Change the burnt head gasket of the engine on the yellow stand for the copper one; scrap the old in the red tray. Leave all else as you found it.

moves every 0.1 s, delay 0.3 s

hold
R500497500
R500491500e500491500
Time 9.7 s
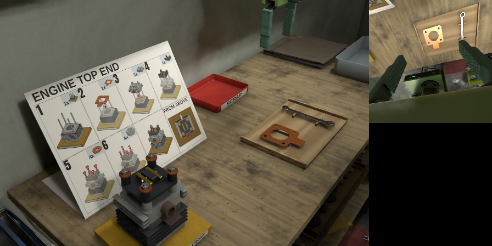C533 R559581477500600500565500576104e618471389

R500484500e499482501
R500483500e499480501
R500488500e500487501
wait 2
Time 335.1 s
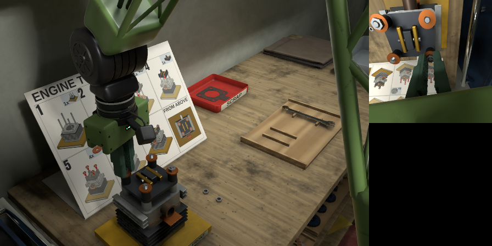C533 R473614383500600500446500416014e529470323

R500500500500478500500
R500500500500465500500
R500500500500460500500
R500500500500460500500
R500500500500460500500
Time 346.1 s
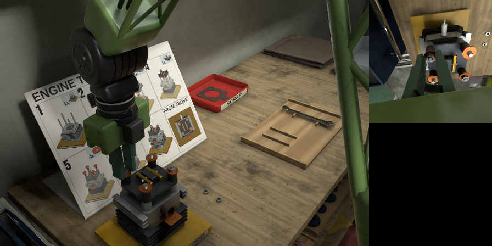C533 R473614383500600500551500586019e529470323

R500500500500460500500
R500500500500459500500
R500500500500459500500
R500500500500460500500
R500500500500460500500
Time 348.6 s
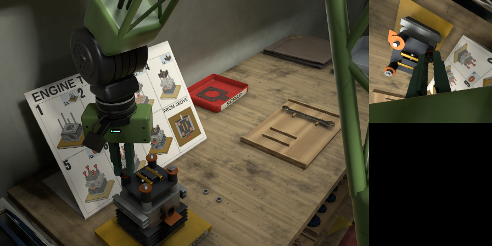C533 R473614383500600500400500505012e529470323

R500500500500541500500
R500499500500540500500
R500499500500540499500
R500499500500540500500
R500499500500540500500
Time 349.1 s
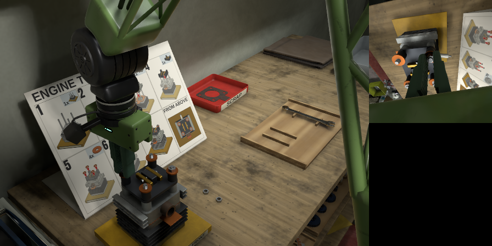C533 R473614383500600500424500565012e529470323

R500499500500541500500
R500499500500541500500
R500499500500540500500
R500499500500540500500
R500499500500540500500
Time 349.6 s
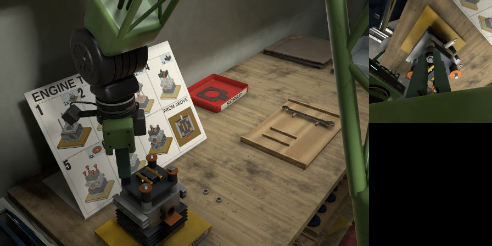C533 R473614383500600500482500598012e529470323

R500499500500540500500
R500499500500540500500
R500499500500540500500
R500499500500541500500
R500499500500541500500
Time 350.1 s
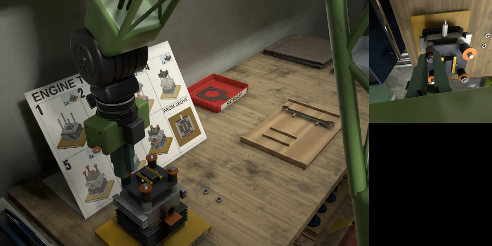C533 R473615383500600500562500579012e529470323

R500499500500540500500
R500499500500540500500
R500499500500540500500
R500499500500540500500
R500499500500540500500
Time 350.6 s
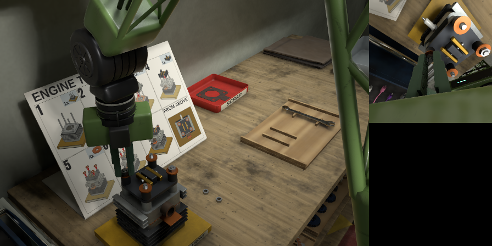C533 R473615383500600500599500513012e529470323

R500499500500541500500
R500499500500541500500
R500499500500541500500
R500499500500536500500
R500499500500527500500
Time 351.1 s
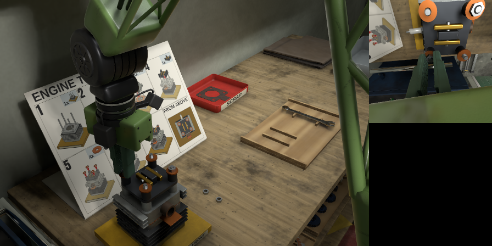C533 R473615383500600500581500441012e529470323

R500499500500517500500
hold
hold
hold
hold
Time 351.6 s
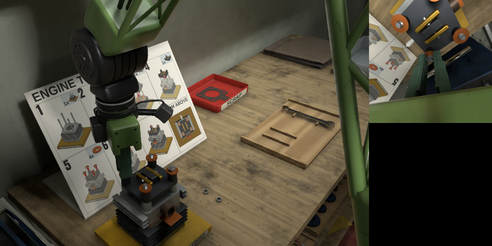C533 R473614383500600500537500407013e529470323

hold
hold
R501498500
hold
hold
R500498500500501500510
R500498500500501500506
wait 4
R500499500
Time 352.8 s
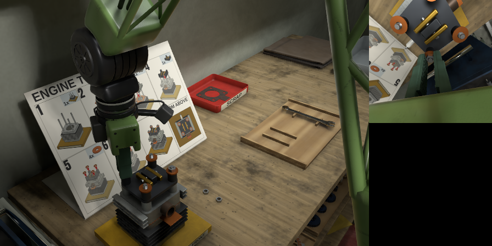C533 R473614383500600500535500407014e529470323

R500493500
R502487501500499500500
R507486503500494500500
R514489507500489500500
R524491513500482500500
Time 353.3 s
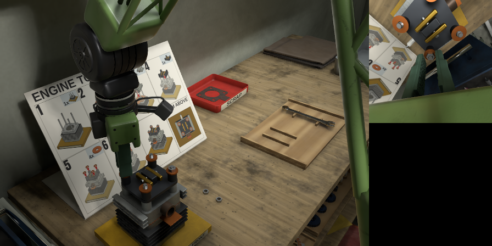C533 R473612383500600500535500406019e530470322

R535492519500475500500
R541497522500472500500
R542502523501471499500
R542509523501470499500
R542515522500469499500
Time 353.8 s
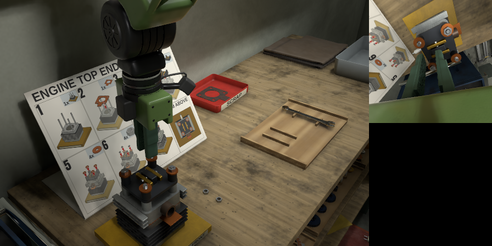C533 R483607388499600500559500419019e538468320

R539523521500469499500
R536530519500469500500
R531537517500468500500
R526543514501468499500
R519546511501468499500
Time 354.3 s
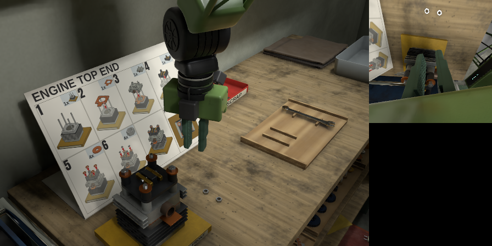C533 R507614401500600500595500470019e544468327

R514548507500468500500
R509547505500471500500
R505541502501475500500
R502530501501481500500
R501520501500487500500
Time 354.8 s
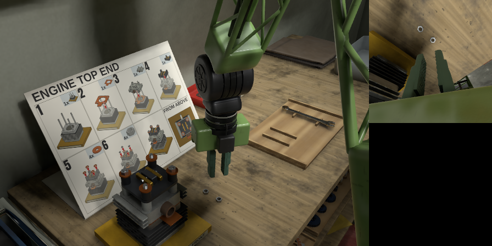C533 R519639408500600499596501529019e541476349

R501509500
R500503500
hold
hold
R500506499500499500500
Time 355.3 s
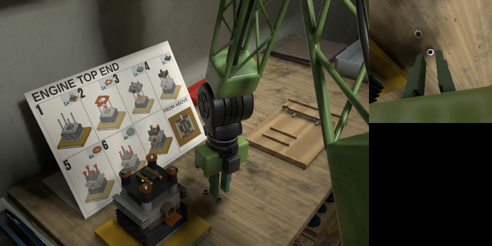C533 R520651408500600500585500553019e537483362

R500513499500498500500
R500515500
R500512500
R500507500
hold
hold
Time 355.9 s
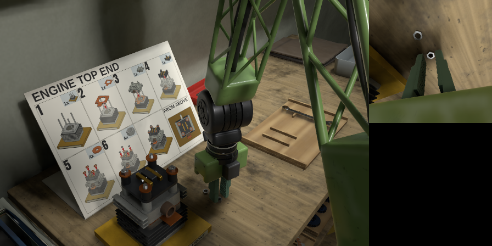C533 R520655408500600500584500554019e536485366

R500500500500500500481
hold
hold
hold
hold
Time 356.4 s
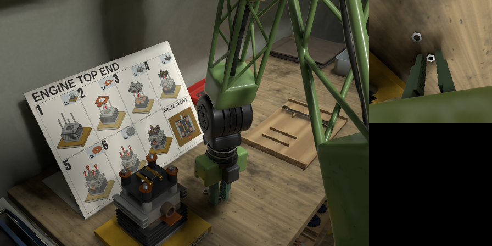C533 R520657408500600500584500554018e535487368

hold
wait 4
R500494500500498500500
R500487500500495500500
R500479500500486500500
R499475499500476500500
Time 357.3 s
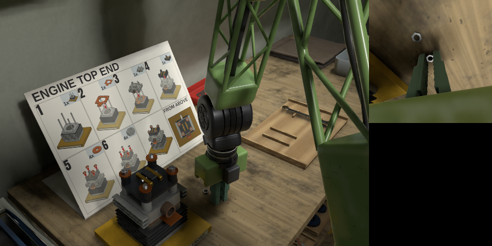C533 R520657408500600500584500554012e535487368

R498469498500468500500
R497464497500463500500
R495462495500460500500
R492463493500460500500
R490465491500460500500
